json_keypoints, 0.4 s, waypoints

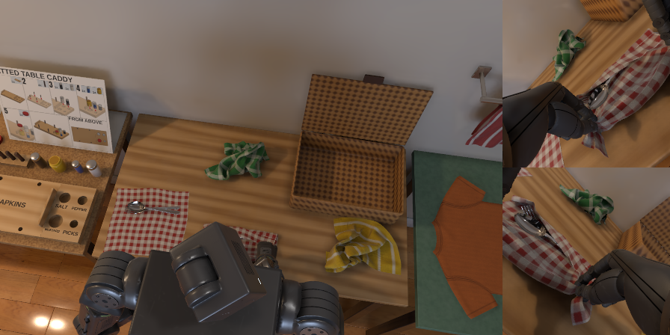R 293 -84 55, 0 0 -100, 100 7 0, 0, tips 16 38 104, 21 45 106, 4 35 103, -11 39 102, -23 40 92. L 287 87 55, 0 0 -100, -100 7 0, 0, tips 14 -34 105, 19 -43 106, 6 -39 105, -11 -38 103, -24 -40 92. Base. Camera -71 -96 1420, 45 6 -89, 15 -99 1
{"right": {"points": [292.9, -83.3, 174.9, 282.9, -84.5, 54.9, 302.9, -83.1, 54.9], "thumb": [15.7, 38.2, 104.1], "index": [21.5, 45.1, 106.5], "middle": [3.7, 34.7, 103.4], "ring": [-11.0, 38.7, 102.4], "little": [-23.4, 40.1, 91.6]}, "left": {"points": [287.3, 86.2, 175.4, 277.2, 87.2, 55.4, 297.2, 85.9, 55.4], "thumb": [14.1, -34.0, 105.2], "index": [19.4, -43.4, 105.9], "middle": [6.1, -38.9, 105.2], "ring": [-10.7, -38.3, 102.5], "little": [-23.6, -39.9, 92.1]}, "base": [0.0, 0.0, 0.000]}

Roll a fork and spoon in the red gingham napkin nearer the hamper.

{"right": {"points": [299.3, -83.2, 178.8, 289.3, -84.4, 58.8, 309.2, -83.0, 58.8], "thumb": [15.5, 59.6, 93.3], "index": [16.6, 29.4, 99.6], "middle": [4.0, 31.6, 101.5], "ring": [-11.0, 39.3, 102.4], "little": [-23.5, 40.7, 91.6]}, "left": {"points": [293.4, 86.7, 179.8, 283.3, 87.7, 59.8, 303.2, 86.4, 59.8], "thumb": [16.5, -65.4, 88.5], "index": [15.1, -23.1, 96.8], "middle": [3.7, -32.1, 101.2], "ring": [-10.7, -38.2, 102.5], "little": [-23.5, -40.5, 92.0]}, "base": [0.1, 0.0, 0.000]}
